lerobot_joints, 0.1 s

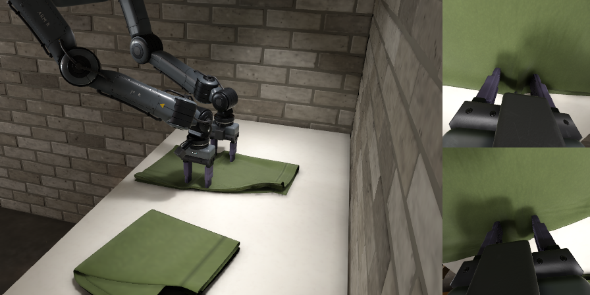R joints 29 -1 -39 45 -40 -63 -16, 476 -37 17, 0 0 -100, 100 -1 0, 59. L joints 12 -3 -11 63 1 -75 -81, 480 160 17, 1 0 -100, -100 2 -1, 60. Torso joints 787. Base. Camera 951 -1037 658, -34 84 -43, 92 38 3
{"right_j1.pos": 29.3, "right_j2.pos": -1.1, "right_j3.pos": -39.5, "right_j4.pos": 44.7, "right_j5.pos": -40.2, "right_j6.pos": -62.9, "right_j7.pos": -16.2, "right_grip.pos": 63, "left_j1.pos": 12.4, "left_j2.pos": -2.6, "left_j3.pos": -10.7, "left_j4.pos": 62.8, "left_j5.pos": 0.7, "left_j6.pos": -75.2, "left_j7.pos": -80.6, "left_grip.pos": 64, "t1.pos": 787.1, "forward.pos": 0.0, "left.pos": 0.0, "turn_left.pos": 0.0}

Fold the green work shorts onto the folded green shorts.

{"right_j1.pos": 29.1, "right_j2.pos": -1.0, "right_j3.pos": -39.8, "right_j4.pos": 44.7, "right_j5.pos": -40.0, "right_j6.pos": -62.6, "right_j7.pos": -16.3, "right_grip.pos": 55, "left_j1.pos": 12.5, "left_j2.pos": -2.6, "left_j3.pos": -10.5, "left_j4.pos": 62.5, "left_j5.pos": 0.6, "left_j6.pos": -75.3, "left_j7.pos": -80.7, "left_grip.pos": 55, "t1.pos": 786.8, "forward.pos": 0.1, "left.pos": 0.0, "turn_left.pos": 0.0}
